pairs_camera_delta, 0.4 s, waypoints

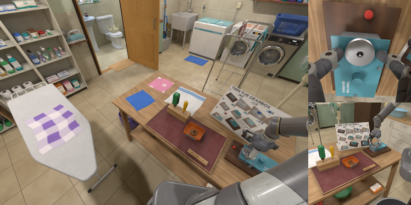R 595 305 790, 0 70 72, 64 -55 54, 62, tips 0 -43 176, 30 96 175, 0 43 178, -30 98 175. Base. Camera 1681, 0 -70 -71

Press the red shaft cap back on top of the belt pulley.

position x=+0 y=-7 z=-7 grip=+6 thumb thumb_x=+0 thumb_y=-3 thumb_z=+0 index index_x=+0 index_y=+27 index_z=-17 middle middle_x=+0 middle_y=+1 middle_z=+0 ring ring_x=+0 ring_y=+25 ring_z=-17 | base forward=+0 left=+0 turn_left=+0.0
